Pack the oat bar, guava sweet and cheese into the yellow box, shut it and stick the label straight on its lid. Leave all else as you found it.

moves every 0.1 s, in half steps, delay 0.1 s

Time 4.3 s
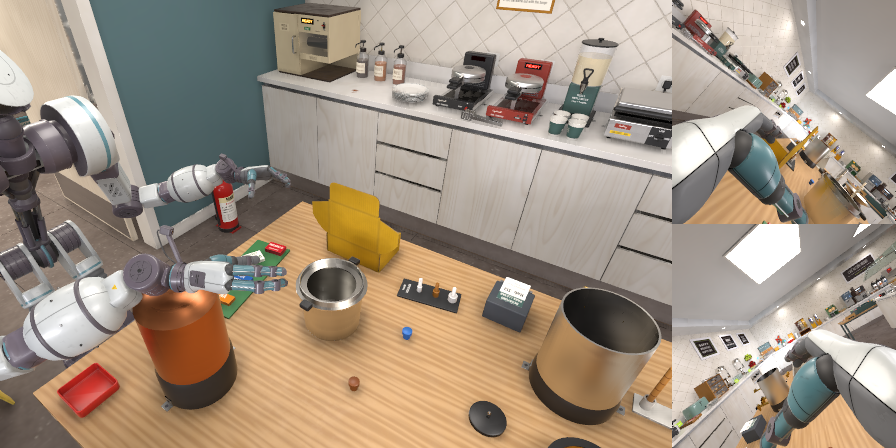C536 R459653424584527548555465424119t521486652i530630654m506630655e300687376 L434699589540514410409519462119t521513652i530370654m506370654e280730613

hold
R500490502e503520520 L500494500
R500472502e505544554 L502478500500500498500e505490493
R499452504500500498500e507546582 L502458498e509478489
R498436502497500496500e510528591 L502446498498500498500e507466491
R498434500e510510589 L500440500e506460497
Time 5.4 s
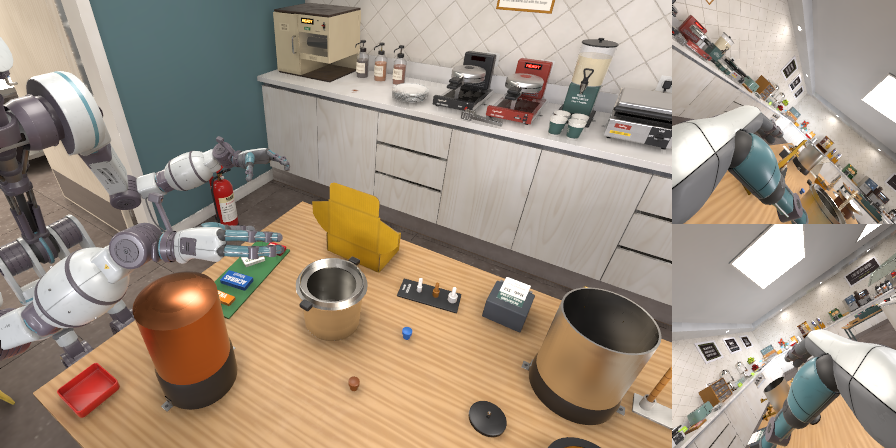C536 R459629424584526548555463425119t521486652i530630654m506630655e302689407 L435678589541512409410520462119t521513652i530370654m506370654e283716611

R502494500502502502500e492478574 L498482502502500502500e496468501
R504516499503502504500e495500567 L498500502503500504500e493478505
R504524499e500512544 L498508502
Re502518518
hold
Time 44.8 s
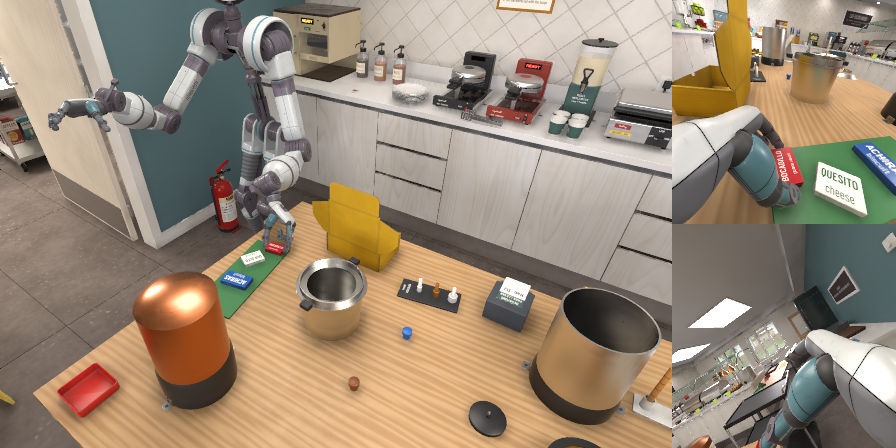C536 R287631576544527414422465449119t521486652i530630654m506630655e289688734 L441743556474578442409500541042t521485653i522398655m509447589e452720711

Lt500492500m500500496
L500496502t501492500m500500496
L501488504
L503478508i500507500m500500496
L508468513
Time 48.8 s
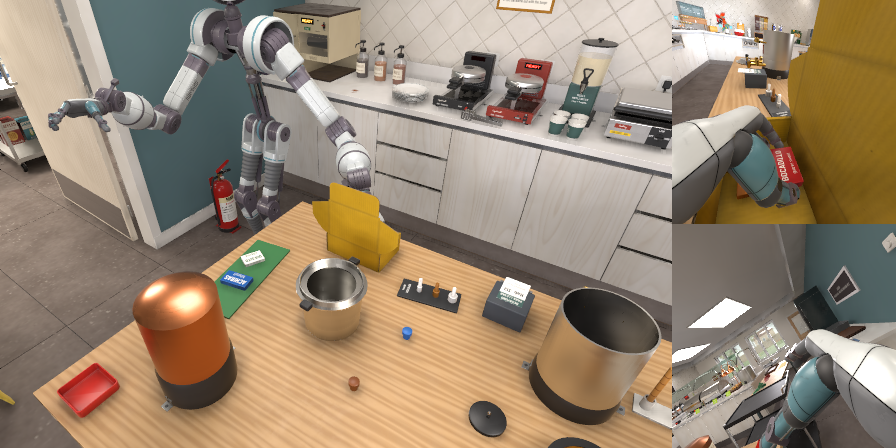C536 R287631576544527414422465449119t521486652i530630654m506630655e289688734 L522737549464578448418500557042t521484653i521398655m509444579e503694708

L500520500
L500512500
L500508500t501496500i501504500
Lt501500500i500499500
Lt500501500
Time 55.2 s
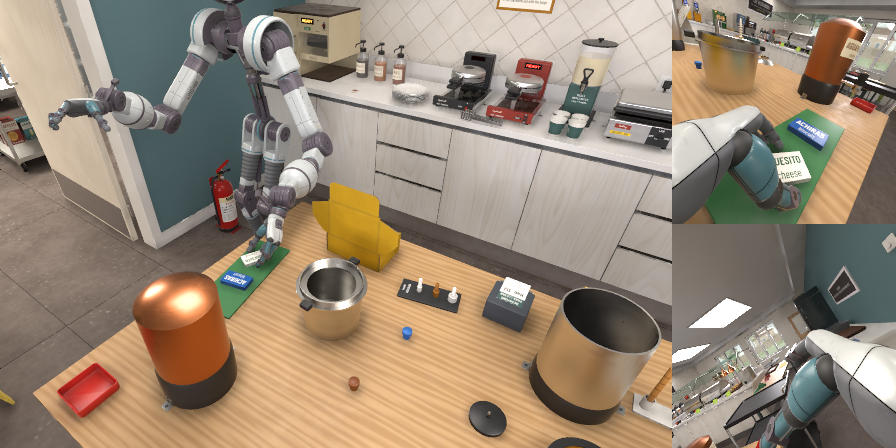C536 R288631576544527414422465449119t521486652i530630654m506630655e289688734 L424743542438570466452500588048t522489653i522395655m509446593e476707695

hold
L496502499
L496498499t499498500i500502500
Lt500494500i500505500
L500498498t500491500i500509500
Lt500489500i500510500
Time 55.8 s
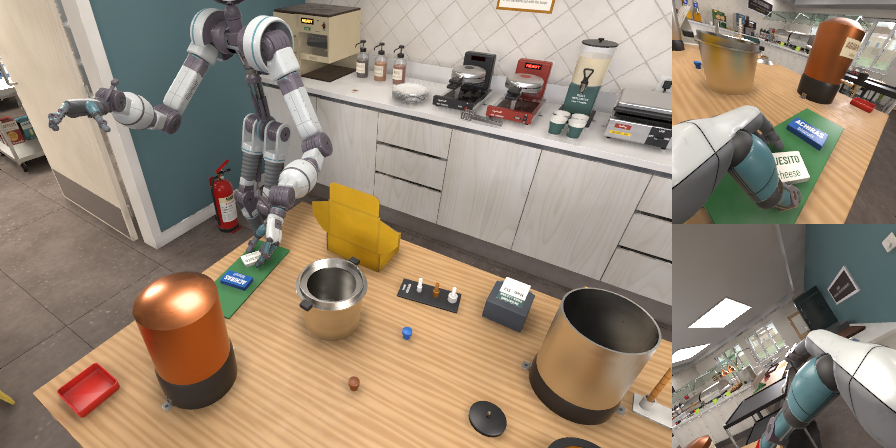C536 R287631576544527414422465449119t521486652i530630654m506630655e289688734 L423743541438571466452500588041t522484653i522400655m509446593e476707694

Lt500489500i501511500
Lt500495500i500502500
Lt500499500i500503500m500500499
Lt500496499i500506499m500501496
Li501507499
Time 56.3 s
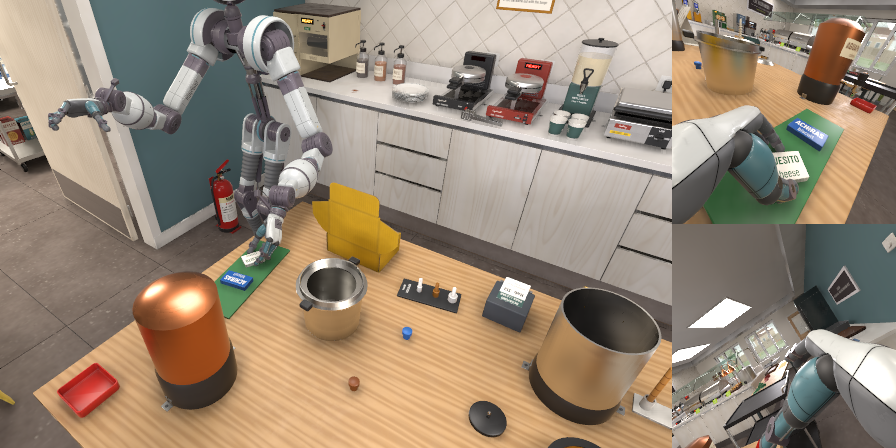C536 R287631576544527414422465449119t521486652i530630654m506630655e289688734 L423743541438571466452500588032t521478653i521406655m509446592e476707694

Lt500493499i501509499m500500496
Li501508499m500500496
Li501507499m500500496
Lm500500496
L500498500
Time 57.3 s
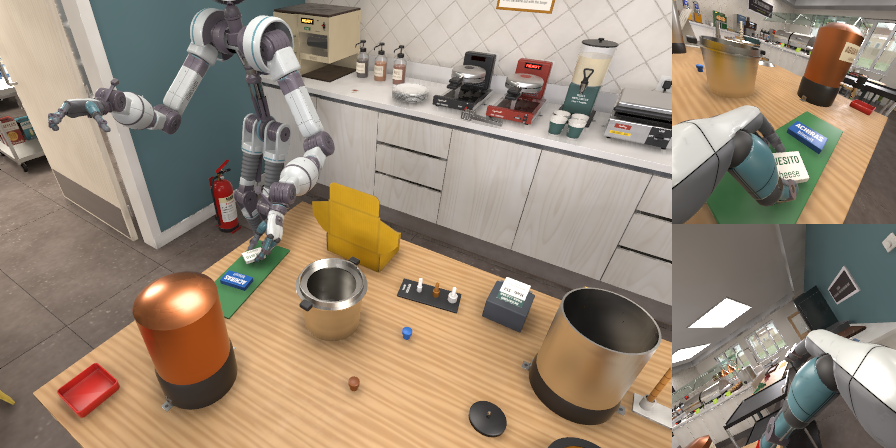C536 R287631576544527414422465449119t521486652i530630654m506630655e289688734 L426736544439571464450500587031t521478653i522407654m509446580e479706696

L538454555500488500500
L550456574500484498500m500498499
L556460587500480498500
L563464592502478500500e507516598
L567466592502480500500e511510595
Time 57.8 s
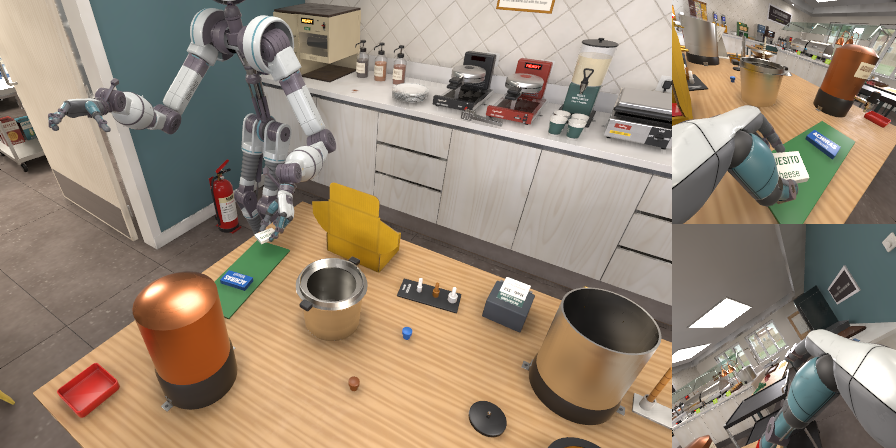C536 R287631576544527414422465449119t521486652i530630654m506630655e289688734 L438727562445571456438501578032t521478653i522407654m509444579e481711717

L573466589502482498500e516502591
L580470584503482496500e520498588
L587468575504484497500e528488575
L593472564504488497500e537480564
L601478547504490497500e547472550
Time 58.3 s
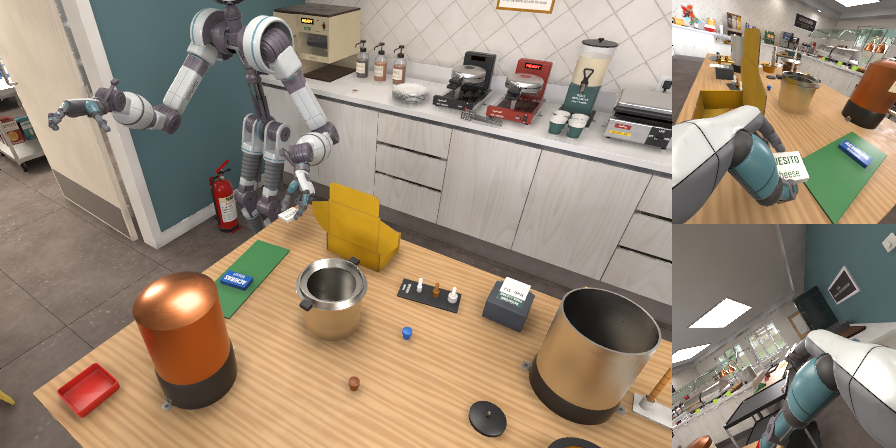C536 R287631576544527414422465449119t521486652i530630654m506630655e289688734 L460718583454573450427501568032t521478653i522407654m509444579e487709738

L607482528504492497500
L612486505504494497500
L613492487504494497500
L613498467502494498500e549466477
L606502451500494500500e546468464
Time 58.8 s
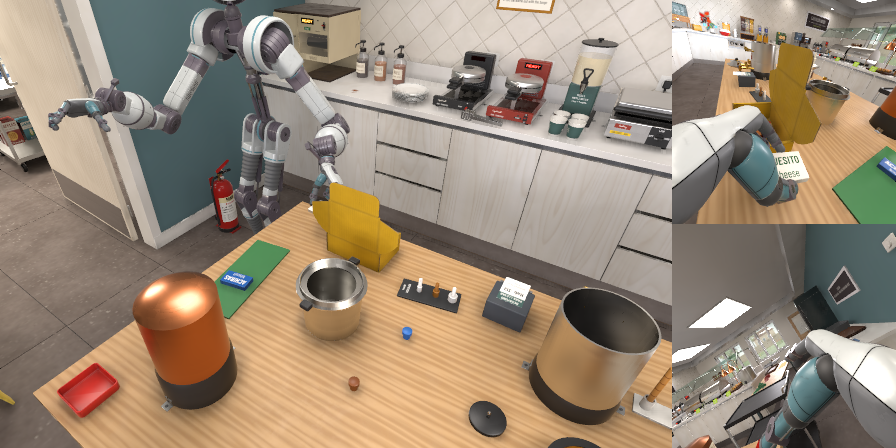C536 R287631576544527414422465449119t521486652i530630654m506630655e289688734 L492715581458575449423500564032t521478653i522407654m509444579e500701740

L603504440498494500500
L598508432496494501500
L593508427494492503500
L587512426494492503500e515482431
L577510429496492503500e511482434
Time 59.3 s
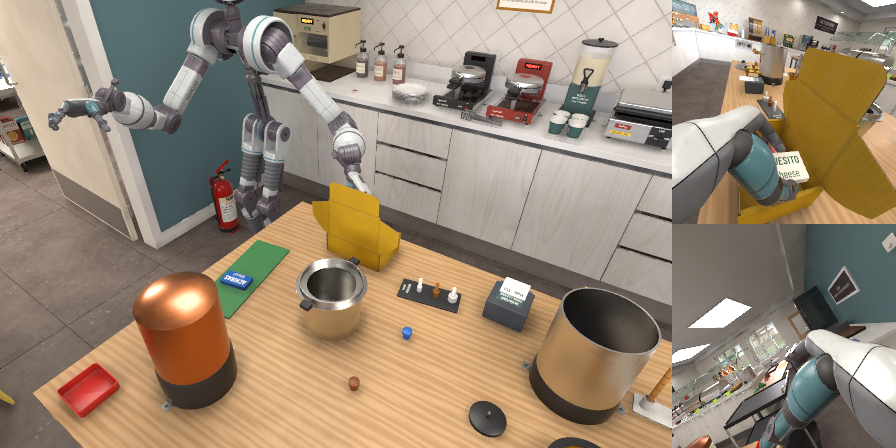C536 R287631576544527414422465449119t521486652i530630654m506630655e289688734 L514717565459573445420500560032t521478653i522407654m509444579e507694725

L566508439496492503500e508484440
L546506455e500492456
L531506472498496500500e498496472
L512502486e496500486
Le497502496
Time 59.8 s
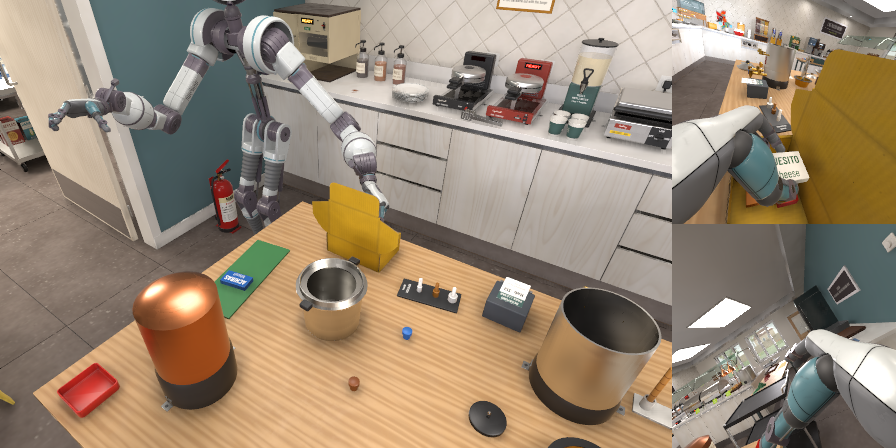C536 R287631576544527414422465449119t521486652i530630654m506630655e289688734 L525718554459571442418499557032t521478653i522407654m509444579e509691715

L500502500500498498500t502493499
hold
hold
L498506500
L498516498
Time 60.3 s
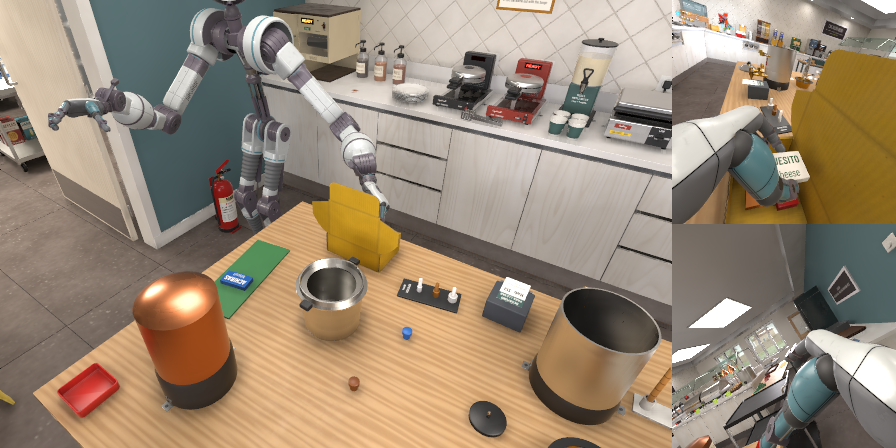C536 R287631576544527414422465449119t521486652i530630654m506630655e289688733 L525719554460571442418500557032t523478653i522407654m509444579e509692715

L497528494
L497538490
L497546490
L497550490
L497546492
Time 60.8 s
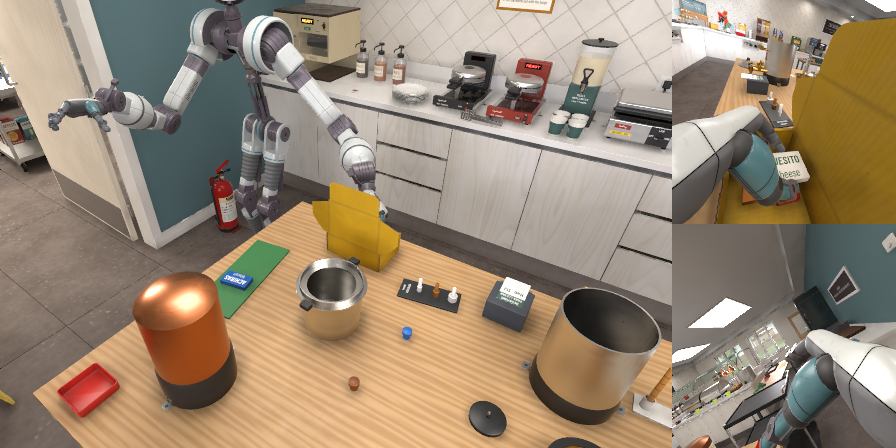C536 R287631576544527414422465449119t521486652i530630654m506630655e289688733 L524730551460571442418500557032t523478653i522407654m509444579e505694713

L497538496e493504495
L500528498
L500522500
L500514500
L500510500t500495500i501505500
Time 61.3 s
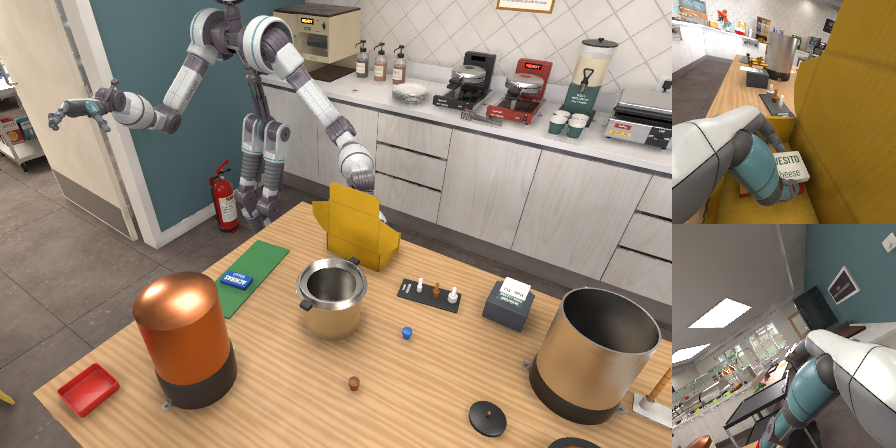C536 R287631576544527414422465449119t521486652i530630654m506630655e289688734 L524736551460571442418500557032t523478653i522407654m509444579e504695711

Lt500498500i500502500
Lt500501500i500499500
hold
L500502500t500501500i500499500
Lt500501500i500499500
Lt500503500i500497500
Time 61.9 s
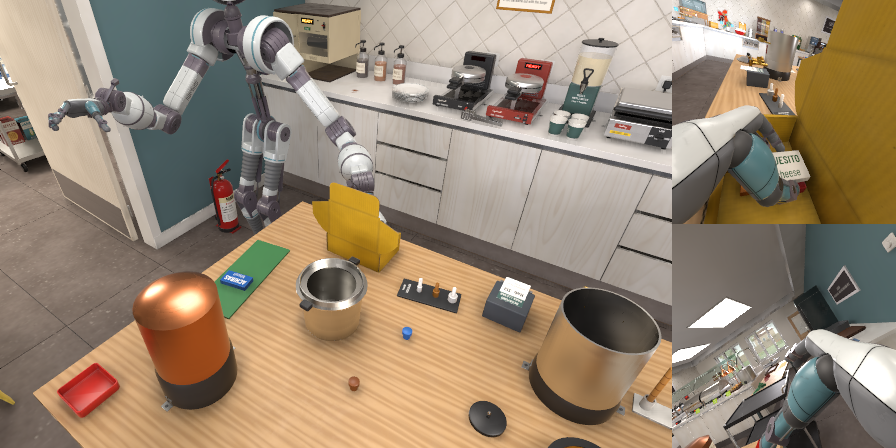C536 R287631576544527414422465449119t521486652i530630654m506630655e289688734 L524737551460571442417500556035t523480653i522405655m509444579e504695711

Lt500507500i500493500m500501504
Lt499506500m500500507
Lm500500507
Lm500500508
Lm500500507
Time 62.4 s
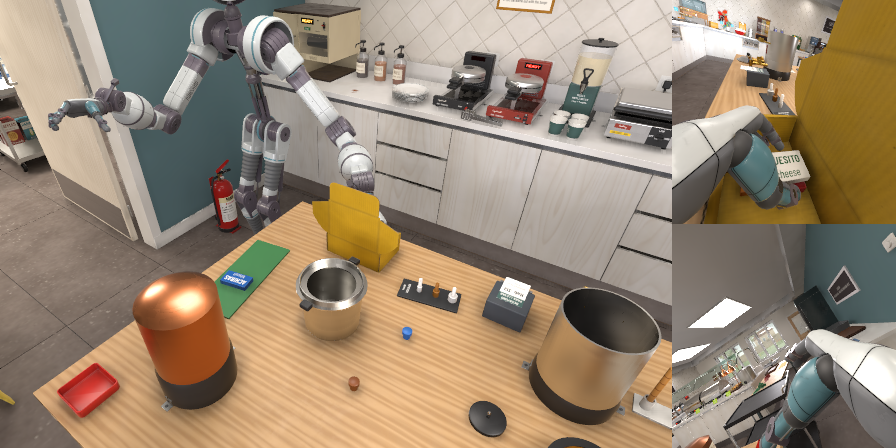C536 R287631576544527414422465449119t521486652i530630654m506630655e289688734 L524737551460571442417500556044t522486653i522399655m509445587e504695711

Lm500501506
hold
hold
L500494500
L500486500
L502468502
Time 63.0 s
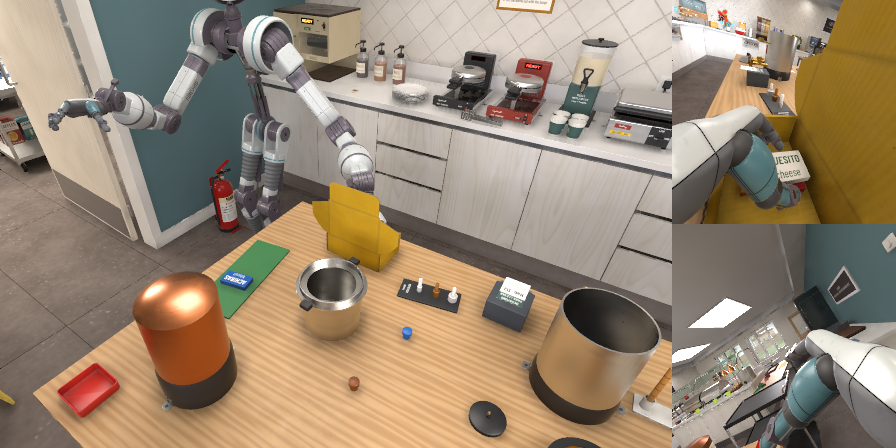C536 R287631576544527414422465449119t521486652i530630654m506630655e289688734 L524735551460571442417500556044t522487653i522399655m509446593e504695712

L503454506
L498440514
L491432521500502498500
L474432532
L456440544499502496500e504506548
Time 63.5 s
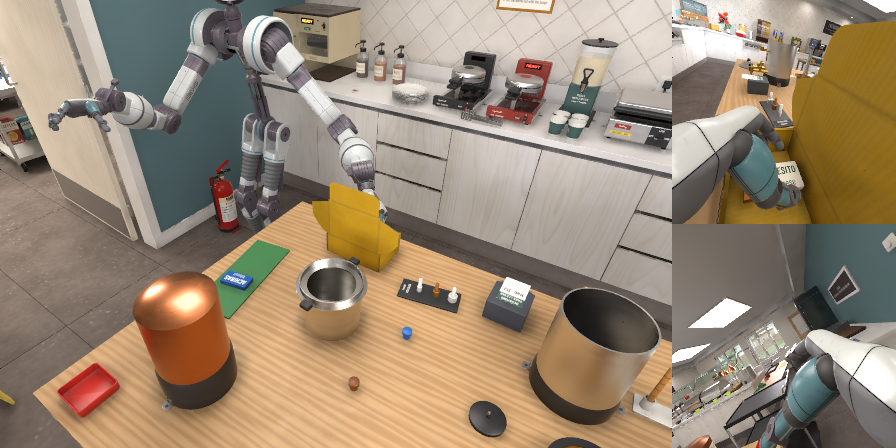C536 R287631576544527414422465449119t521486652i530630654m506630655e289688734 L523722554461571442418501557044t522487653i522398655m509446593e507694717

L433452557499504494500e494514557
L418460564499506492500e486520562
L408466567497508494500e482520565
L408472569497512496500
L406470567494516499500
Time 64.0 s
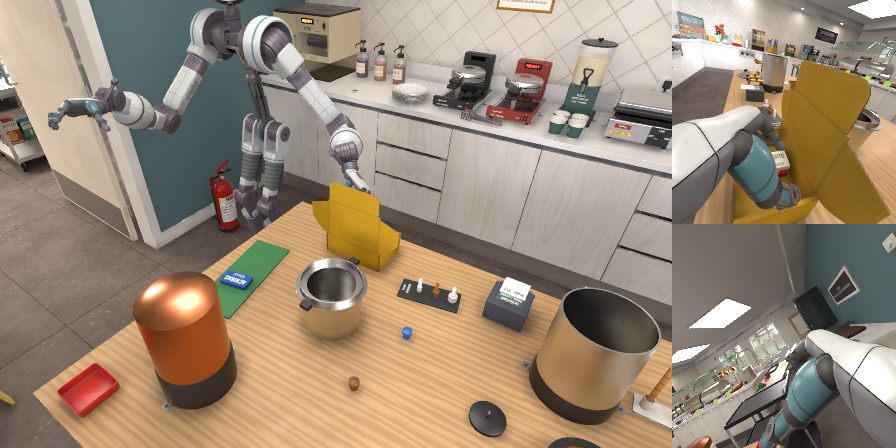C536 R287631576544527414422465449119t521486652i530630654m506630655e289688734 L504711570463573442420507560044t522487653i522398655m509446593e503698733

L406474565492520501500
L406480563489526506500e506490572
L403482561487530508500e519476570
L401488558489534510500e526470561
L398494554489536508500e533464550
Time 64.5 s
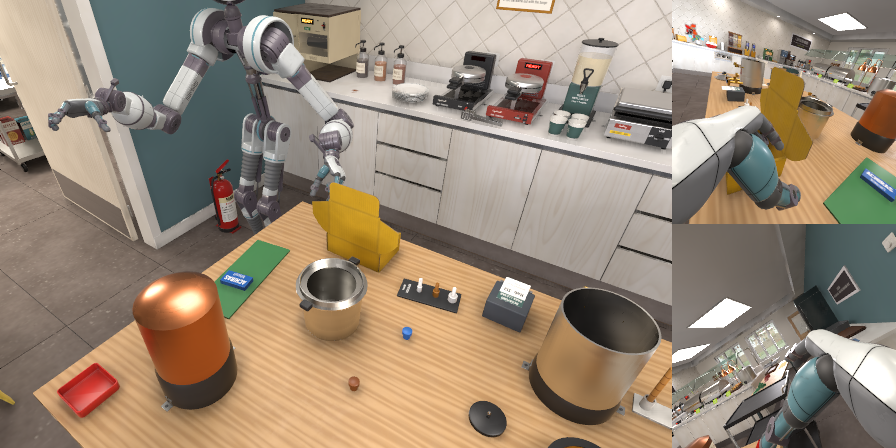C536 R287630576544527414422465449119t521486652i530630654m506630655e289687734 L479704587450567445433511574044t522487653i522398655m509446593e504697750

L396498550491534507500e535462538
L395500546495532505500
L391502543498530500500
L390506541502528498500
L400506538503524496500
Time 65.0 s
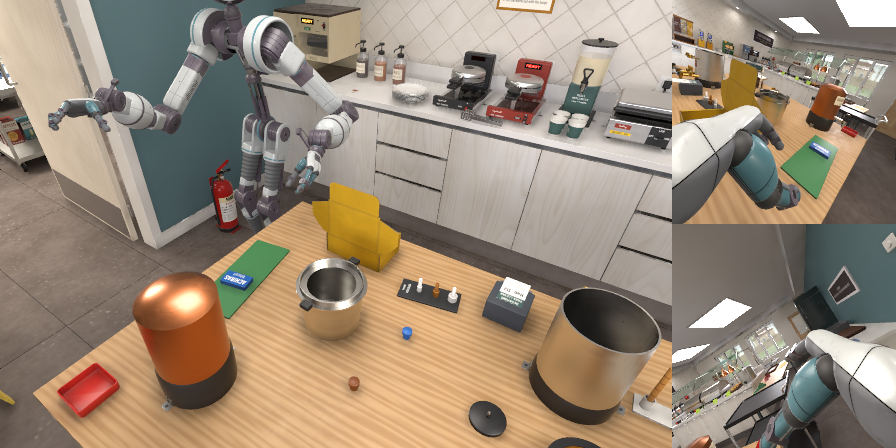C536 R287631576544527414422465449119t521486652i530630654m506630655e289688734 L449703601435563459458514589044t522487653i522398655m509446593e509691756

L415504532503520496500
L438504522504514497500
L459502514502508498500
L481502507
hold
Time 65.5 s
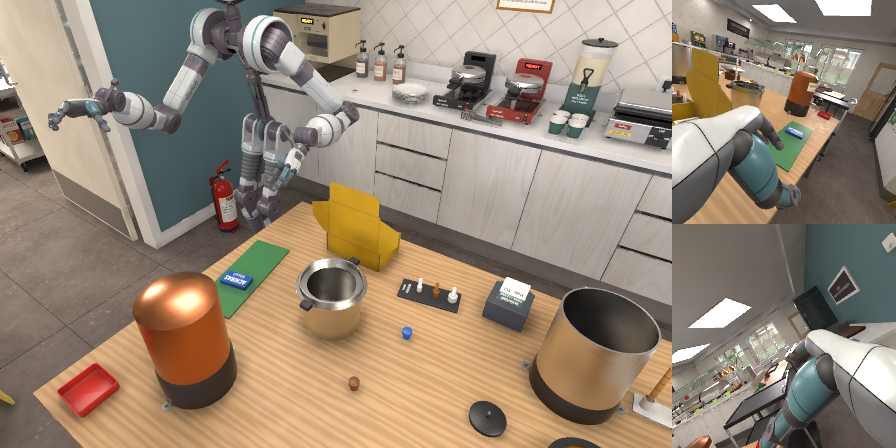C536 R287631576544527414422465449119t521486652i530630654m506630655e289688734 L434704607433566467467514593044t522487653i522398655m509446593e509692754

hold
L500500500
hold
hold
B499502500
B499504500
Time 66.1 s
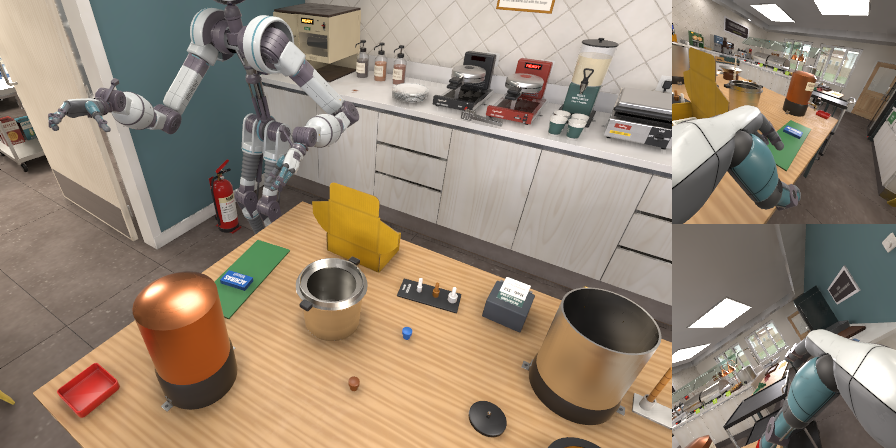C536 R287631576544527414422465449119t521486652i530630654m506630655e290688734 L434704607433566467467514594044t522487653i522398655m509446593e509691754

B499505500
B498506500
B497508500
B497509500
L500500500500502500500 B497510500
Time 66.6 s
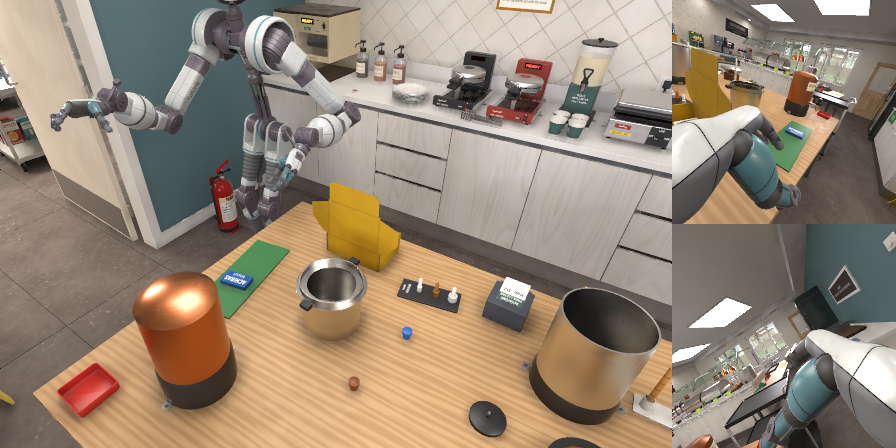C536 R290631575544527414422465449119t521486652i530630654m506630655e293688732 L437704606433566467467514594044t522487653i522398655m509446593e513691753

B496512500
B496514501
B496515501
B495516500
B494517500
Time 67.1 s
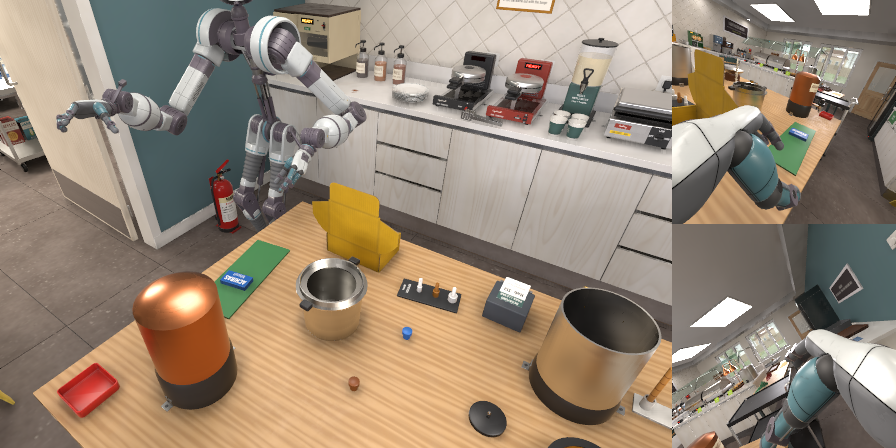C536 R298631572544527414422465449119t521486652i530630654m506630655e300688730 L444704604433566467468514594044t522487653i522398655m509446593e520691750

B494518500
B494520501
B494521500
B493523500
B493524500
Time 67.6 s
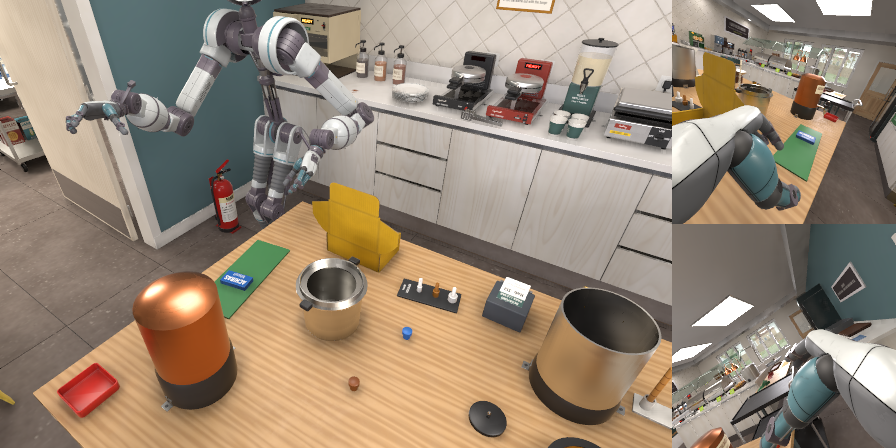C536 R308631569544527414422465449119t521486652i530630654m506630655e311688726 L454704600433566467468514594044t522487653i522398655m509446593e531691746

B492525501
B492526501
B491527501
B491528500
B491529500
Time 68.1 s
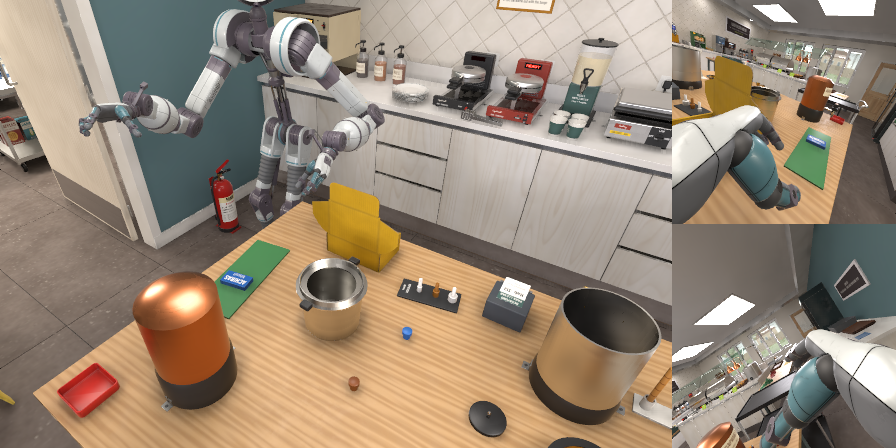C536 R321631563544527414422465448119t521486652i530630654m506630655e324688721 L468704595433566467468514594044t522487653i522398655m509446593e544691742

B491530500
B490531501
B490532501
B490533501
B490535500
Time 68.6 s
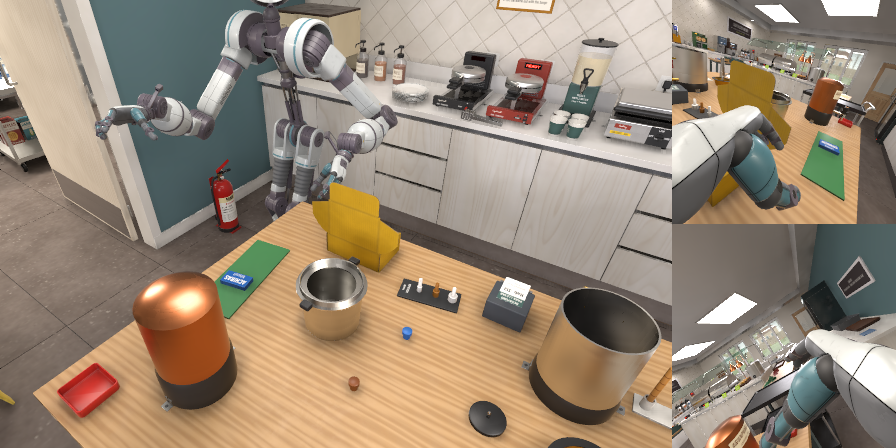C536 R338631558545527415422465448119t521486652i530630654m506630655e340688715 L484704590433566467468514594044t522487653i522398655m509446593e561691736

B489536500
B489536501
B488536501
B488537501
B488538500
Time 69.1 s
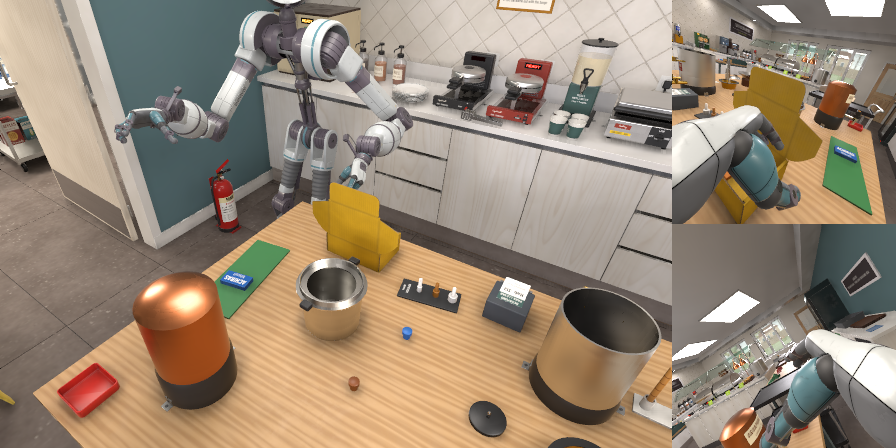C536 R359631550545527415422465448119t521486652i530630654m506630655e359688708 L505704583433566467468514594044t522487653i522398655m509446593e579691730

B488539501
B488539501
B488540501
B488541500
B487541500
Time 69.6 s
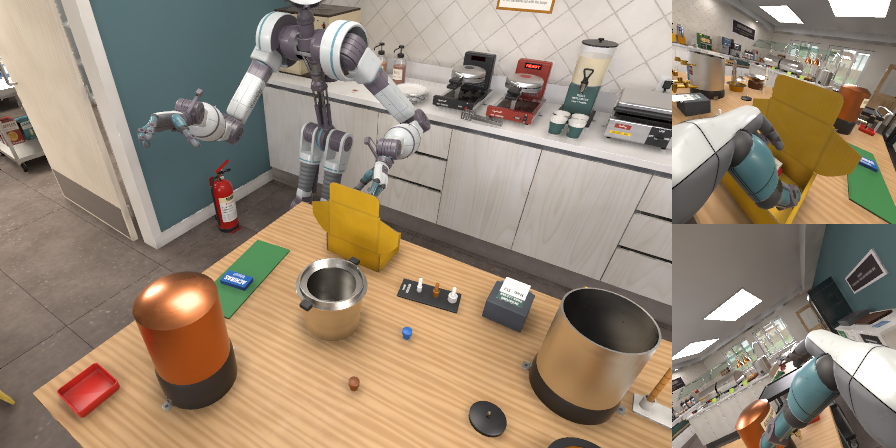C536 R379631542545527415422465448119t521486652i530630654m506630655e380688700 L526704575433566467467514594044t522487653i522398655m509446593e600691722

B487541501
B487542501
B487542501
B487542501
B487543501
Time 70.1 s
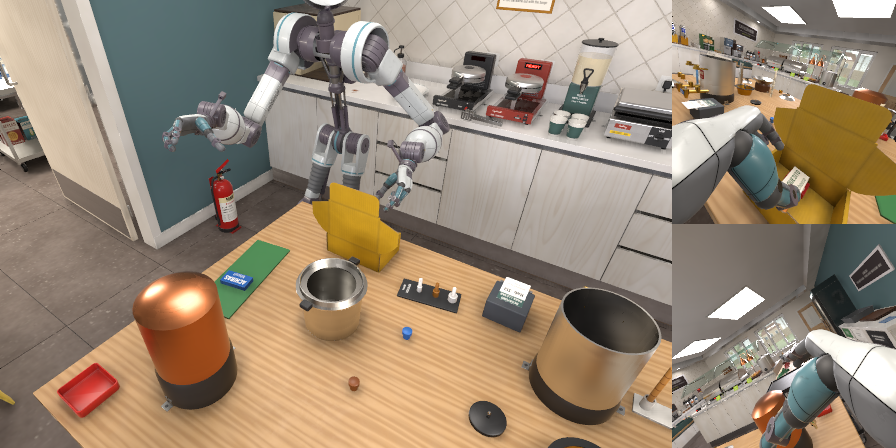C536 R399631535545527415422465448119t521486652i530630654m506630655e401688692 L546704568433566467467514593044t522487653i522398655m509446593e621691715

B486543501
B486543500
B487543501
B487543501
B487543501
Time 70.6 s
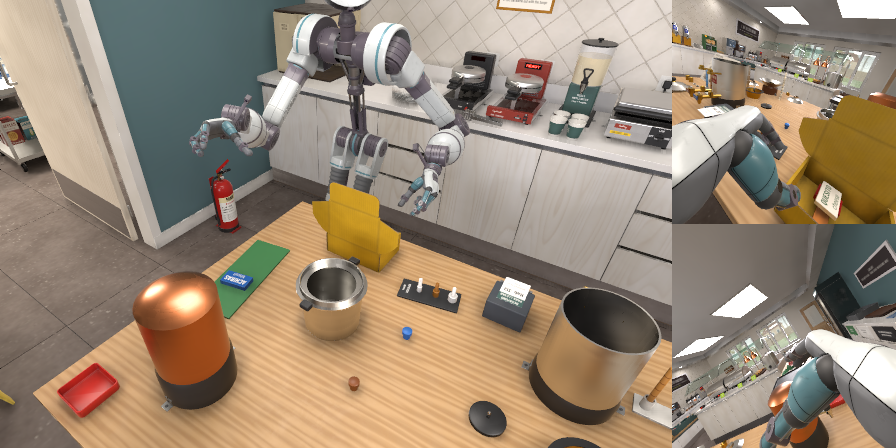C536 R422631527546527415422465447119t521486652i530630654m506630655e424688684 L568704561433566466467514593044t522487653i522398655m509446593e644691708

B486543500
B486543500
B487543501
B487543501
B487543501
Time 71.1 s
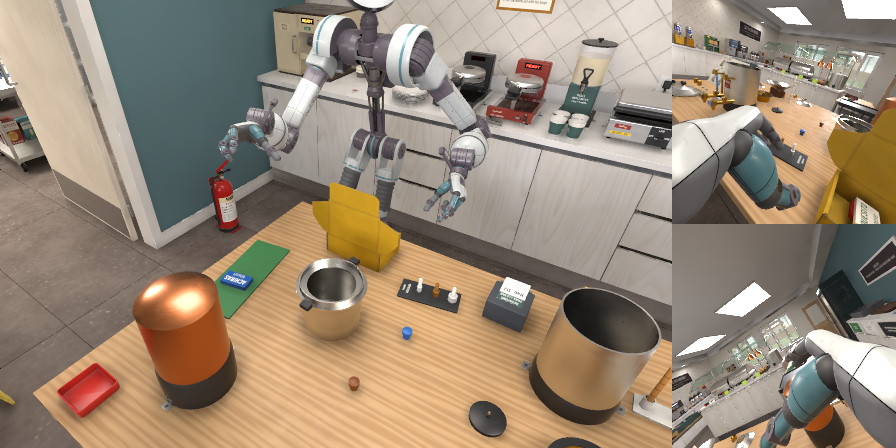C536 R447631519546527415423465447119t521486652i530630654m506630655e446688676 L593704553433566466466514593044t522487653i522398655m509446593e666691700

B487543501
B487542501
B487541501
B487541500
B487541500
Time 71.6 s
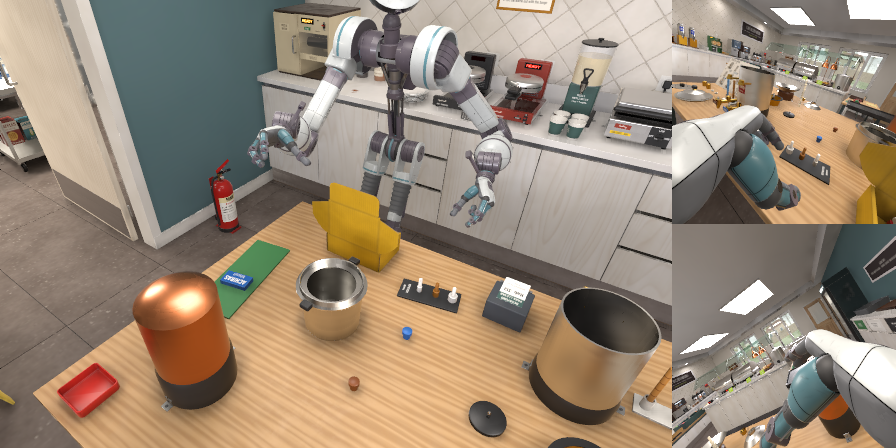C536 R467631511546527415423465447119t521486652i530630654m506630655e468688668 L613704546433566466466514593044t522487653i522398655m509446593e688691693

B487540501
B488540501
B488539501
L500500500 B488539500
B488538501
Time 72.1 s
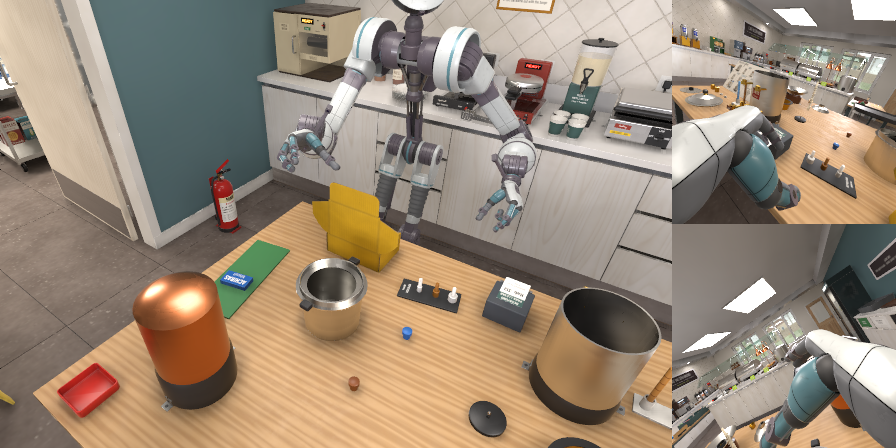C536 R489631504546527415423465447119t521486652i530630654m506630655e489688661 L634704539433566466466514593044t522487653i522398655m509446593e708691686

B489537501
B489536501
B489535500
B489535500
B489534501
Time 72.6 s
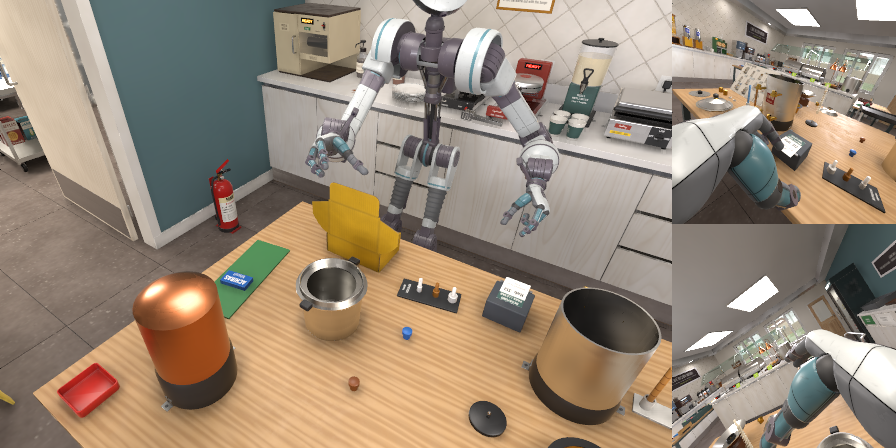C536 R508631497546527415423465447119t521486652i530630654m506630655e507688655 L654704533433566466466514593044t522487653i522398655m509446593e727691680

B490533501
B490532501
B490531500
B491530500
B491529500
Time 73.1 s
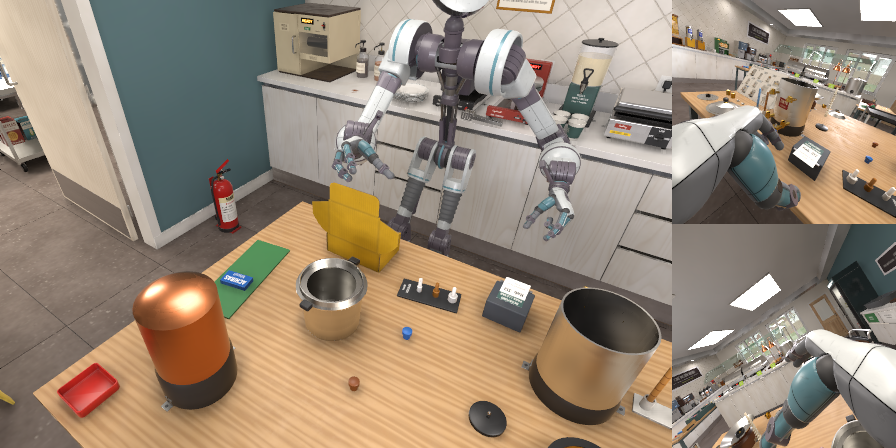C536 R525631492546527416423465447119t521486652i530630654m506630655e524688649 L671704527433566466466514593044t522487653i522398655m509446593e744691675

B491528501
B492526501
B492525501
B493524500
B493523500
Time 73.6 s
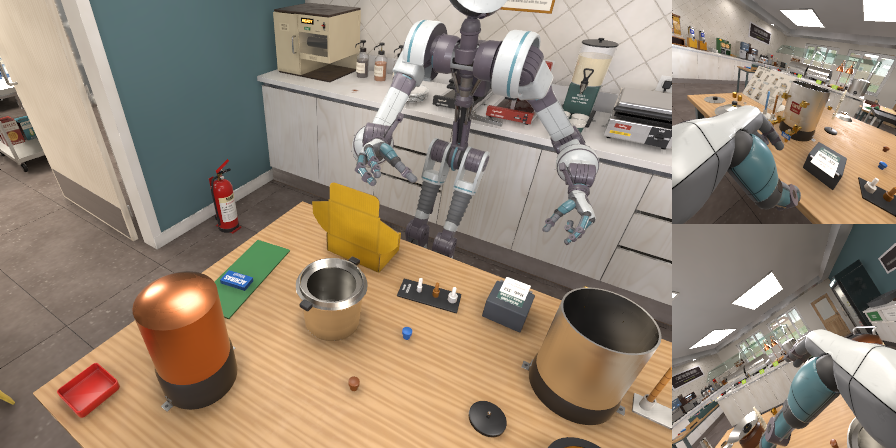C536 R541631486547527416423465446119t521486652i530630654m506630655e538688644 L686704522434566466465514593044t522487653i522398655m509446593e757691671

B493522500
B493521501
B494520501
B495518500
B495517500
